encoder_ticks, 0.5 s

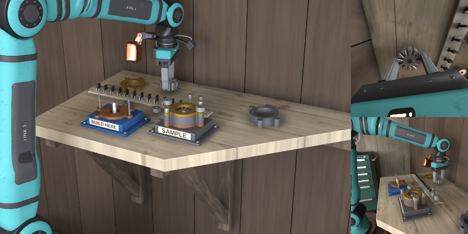R joints 16 3 104 0 73 -117, 656 -166 34, 0 0 -100, -98 -19 0, 57. Camera -925 -918 712, 83 38 -42, 41 -91 -2
2226,2084,3234,2050,2875,722,57

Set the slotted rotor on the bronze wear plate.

2247,1945,3313,2048,2931,639,45
